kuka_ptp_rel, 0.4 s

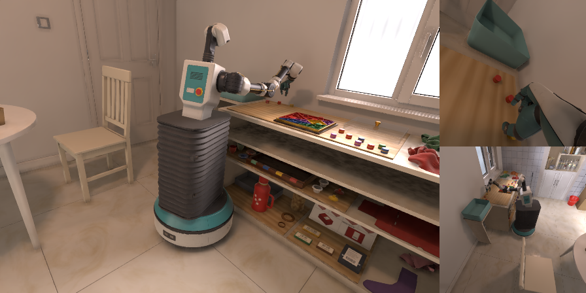R joints 88 17 52 35 -99 -51, 725 -328 916, 10 -7 -99, 68 73 1, 25, tips 16 19 125, 15 74 125, 7 44 74, -10 40 66, -21 39 60. Torso joints 160. Base. Camera -1127 -733 1215, 82 41 -40, 48 -88 7

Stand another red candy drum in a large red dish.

PTP_REL {A1 2.90, A2 -9.99, A3 -9.15, A4 -7.12, A5 8.57, A6 10.44}
